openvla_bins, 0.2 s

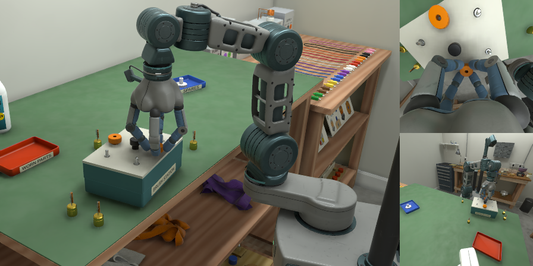R -96 25 1051, -5 90 44, 100 5 1, 23, tips 0 -20 156, 20 0 157, 0 21 157, -21 0 157. Base. Camera 1653, 5 -90 -44

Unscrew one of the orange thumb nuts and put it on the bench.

127 127 128 128 131 129 14 128 121 131 141 128 135 128 140 134 116 128 135 128 128 128
